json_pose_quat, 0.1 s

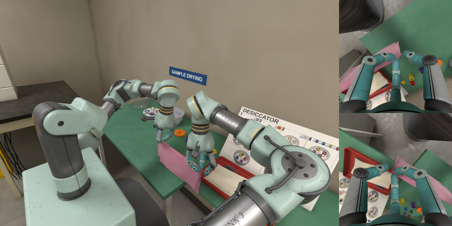R 396 -77 179, 0 -14 -99, 0 99 -14, 13, tips 0 -26 146, 8 2 142, -8 2 142. L 397 146 181, -1 14 -99, -1 99 14, 12, tips 0 26 147, 11 -3 143, -5 -1 141. Base. Camera 10 -338 616, 59 68 -44, 76 -65 3
{"right": {"position": [0.396, -0.077, 0.179], "rotation": [0.000, 0.002, -0.998, 0.069], "gripper": 0.013, "thumb": [0.000, -0.026, 0.146], "index": [0.008, 0.002, 0.142], "middle": [-0.008, 0.002, 0.142]}, "left": {"position": [0.397, 0.146, 0.181], "rotation": [0.003, 0.004, -0.998, -0.069], "gripper": 0.012, "thumb": [0.000, 0.026, 0.147], "index": [0.011, -0.003, 0.143], "middle": [-0.005, -0.001, 0.141]}, "base": [0.000, 0.000, 0.000]}

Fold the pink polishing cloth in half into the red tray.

{"right": {"gripper": 0.000, "index": [0.001, 0.001, 0.138], "middle": [-0.001, 0.001, 0.138]}, "left": {"gripper": 0.000, "thumb": [0.000, 0.026, 0.146], "index": [0.004, -0.002, 0.140], "middle": [0.001, 0.001, 0.138]}, "base": [-0.001, -0.009, 0.000]}
